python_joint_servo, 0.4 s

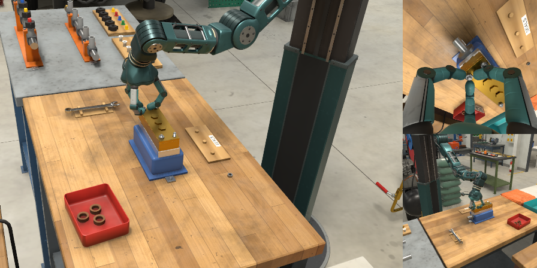R joints 24 43 58 -33 -96 -109, 530 -250 116, -5 14 -99, 21 97 13, 16, tips 0 -17 136, 14 8 136, -14 8 137. Torso joints 809. Base. Camera 1417 469 807, -72 -43 -55, -56 82 9
arm.servo_j([0.424, 0.750, 1.014, -0.571, -1.674, -1.905])
arm.gripper.move(0.016)
arm.move_thumb(0.000, -0.017, 0.136)
arm.move_index(0.014, 0.008, 0.136)
arm.move_middle(-0.014, 0.008, 0.137)
torso.move(0.809)
base.move(0.000, 0.000, 0.000)

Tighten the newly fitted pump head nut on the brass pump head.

arm.servo_j([0.447, 0.605, 1.291, -0.266, -1.380, -2.806])
arm.gripper.move(0.017)
arm.move_thumb(0.000, -0.017, 0.137)
